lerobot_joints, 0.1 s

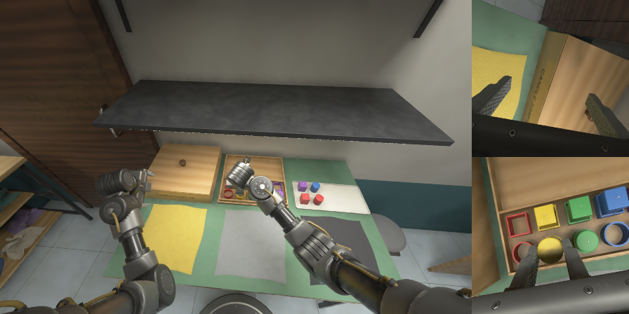R joints 29 -3 -39 85 -15 -92 58, 578 -21 865, 41 -4 -91, -8 -100 0, 35. L joints 16 -8 28 112 -11 -97 -108, 540 356 902, 48 0 -88, 88 0 48, 110. Torso joints 818. Base. Head 0 46. Camera 131 0 1515, 70 0 -72, 0 -100 0
{"right_j1.pos": 29.2, "right_j2.pos": -2.8, "right_j3.pos": -38.8, "right_j4.pos": 85.5, "right_j5.pos": -15.0, "right_j6.pos": -92.4, "right_j7.pos": 58.3, "right_grip.pos": 32, "left_j1.pos": 15.6, "left_j2.pos": -8.3, "left_j3.pos": 27.6, "left_j4.pos": 111.9, "left_j5.pos": -10.9, "left_j6.pos": -96.8, "left_j7.pos": -108.1, "left_grip.pos": 100, "t1.pos": 817.6, "forward.pos": 0.0, "left.pos": 0.0, "turn_left.pos": 0.0, "pan.pos": 0.0, "tilt.pos": 45.9}

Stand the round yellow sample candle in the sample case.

{"right_j1.pos": 29.1, "right_j2.pos": -2.5, "right_j3.pos": -39.3, "right_j4.pos": 84.6, "right_j5.pos": -14.8, "right_j6.pos": -91.1, "right_j7.pos": 58.5, "right_grip.pos": 28, "left_j1.pos": 15.7, "left_j2.pos": -8.4, "left_j3.pos": 27.7, "left_j4.pos": 111.9, "left_j5.pos": -10.9, "left_j6.pos": -96.8, "left_j7.pos": -108.2, "left_grip.pos": 100, "t1.pos": 817.6, "forward.pos": 0.1, "left.pos": 0.0, "turn_left.pos": 0.0, "pan.pos": 0.0, "tilt.pos": 45.9}
